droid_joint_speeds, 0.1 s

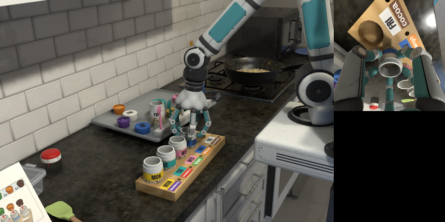R joints -19 4 135 10 35 -82, 419 149 80, 8 13 -99, -6 99 12, 61, tips 0 -39 146, 37 -12 146, 23 31 146, -22 31 146, -36 -12 146. Torso joints 701. Base. Camera -153 1090 616, 53 -76 -38, -83 -56 -4

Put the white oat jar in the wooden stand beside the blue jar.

[0.18, -0.16, -0.33, -0.06, 0.50, -0.08, 0.51, 0.000, 0.000, 0.000, 0.000, 0.000, 0.000, 0.000, 0.000, 0.000, 0.000, 0.000, 0.000, 0.000, 0.000, 0.000, 0.000, 0.000, 0.000, 0.00]
